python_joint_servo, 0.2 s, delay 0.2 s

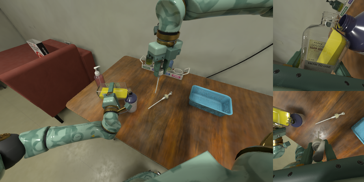R joints 141 47 -122 112 -94 98 -162, 450 -236 301, -2 0 -100, 13 -99 0, 29. L joints 70 15 -103 101 -9 -92 -131, 555 -40 156, 96 -29 -1, -5 -14 -99, 72. Torso joints 273. Base. Head -20 48. Camera 167 -27 556, 63 -23 -74, -34 -94 0
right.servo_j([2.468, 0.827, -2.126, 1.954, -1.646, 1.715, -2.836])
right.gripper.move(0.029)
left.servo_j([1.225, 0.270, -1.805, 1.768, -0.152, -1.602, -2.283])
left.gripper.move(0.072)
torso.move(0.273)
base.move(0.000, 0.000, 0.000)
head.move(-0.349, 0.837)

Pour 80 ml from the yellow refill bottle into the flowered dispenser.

right.gripper.move(0.024)
left.servo_j([1.233, 0.271, -1.809, 1.771, -0.149, -1.607, -2.299])
left.gripper.move(0.066)
head.move(-0.347, 0.837)
